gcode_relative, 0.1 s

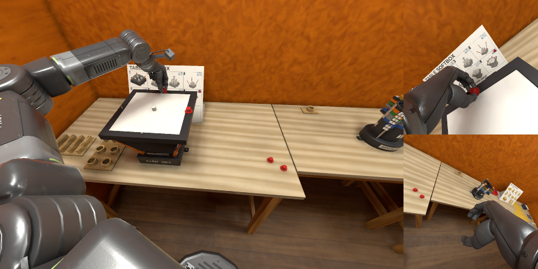R 415 -317 1141, 0 0 -100, 100 0 0, 50, tips 15 14 125, 24 79 125, 6 79 125, -10 40 66, -21 39 60. L 530 511 1053, 0 0 -100, -92 -39 0, 9, tips 15 -36 124, 24 -61 125, 6 -59 125, -10 -43 56, -22 -42 51. Base. Head 30 43. Camera 80 42 1394, 60 37 -71, 50 -86 -2

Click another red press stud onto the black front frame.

T1 G91 G1 X0.0 Y0.0 Z0.0 A0.0 B0.0 C0.0 S50.2
T2 G91 G1 X-0.1 Y-0.2 Z-1.4 A0.0 B0.0 C0.0 S0.0
